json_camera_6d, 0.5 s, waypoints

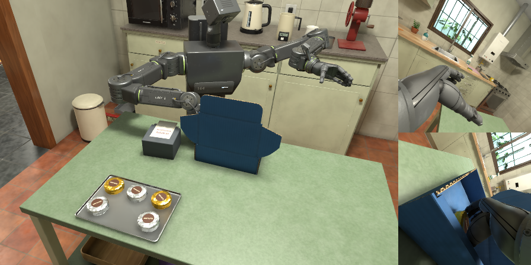R 59 63 1074, -4 98 17, 96 8 -25, 58, tips 13 5 105, 18 76 105, 4 76 105, -10 70 102, -22 69 93. L 489 -187 1028, -5 73 -68, -99 3 11, 81, tips 13 10 103, 18 -89 104, 3 -89 105, -11 -90 102, -24 -88 86. Base. Camera 697, 2 -82 -57
{"right": {"position": [0.059, 0.063, 1.074], "rotation": [0.261, -0.157, 0.952, 0.965, 0.079, -0.252], "gripper": 0.058, "thumb": [0.013, 0.005, 0.105], "index": [0.018, 0.076, 0.105], "middle": [0.004, 0.076, 0.105], "ring": [-0.010, 0.070, 0.102], "little": [-0.022, 0.069, 0.093]}, "left": {"position": [0.489, -0.187, 1.028], "rotation": [-0.097, -0.685, -0.722, -0.994, 0.029, 0.106], "gripper": 0.081, "thumb": [0.013, 0.010, 0.103], "index": [0.018, -0.089, 0.104], "middle": [0.003, -0.089, 0.105], "ring": [-0.011, -0.090, 0.102], "little": [-0.024, -0.088, 0.086]}, "base": [0.000, 0.000, 0.000]}

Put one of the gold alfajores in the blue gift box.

{"right": {"position": [0.059, 0.072, 1.080], "rotation": [0.261, -0.157, 0.952, 0.965, 0.079, -0.251], "gripper": 0.043, "thumb": [0.013, 0.020, 0.104], "index": [0.017, 0.066, 0.105], "middle": [0.003, 0.070, 0.105], "ring": [-0.010, 0.070, 0.102], "little": [-0.023, 0.072, 0.091]}, "left": {"position": [0.489, -0.186, 1.028], "rotation": [-0.098, -0.686, -0.721, -0.994, 0.029, 0.107], "gripper": 0.081, "thumb": [0.013, 0.010, 0.103], "index": [0.018, -0.089, 0.104], "middle": [0.003, -0.089, 0.105], "ring": [-0.011, -0.090, 0.102], "little": [-0.024, -0.088, 0.086]}, "base": [0.000, 0.000, 0.001]}
